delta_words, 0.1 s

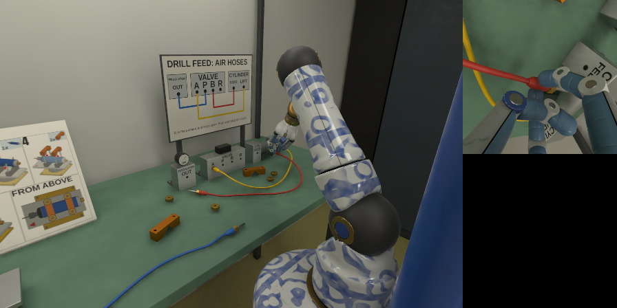R 180 361 949, -28 91 31, -58 -42 70, 18, tips 0 28 102, 11 0 142, -11 1 142. Base. Camera 1277, 0 36 93, 100 1 0

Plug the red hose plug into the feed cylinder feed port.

R left 7 down 4 near 3 tipaway 0 close 2t500500500i479498487m520497488 B500500500
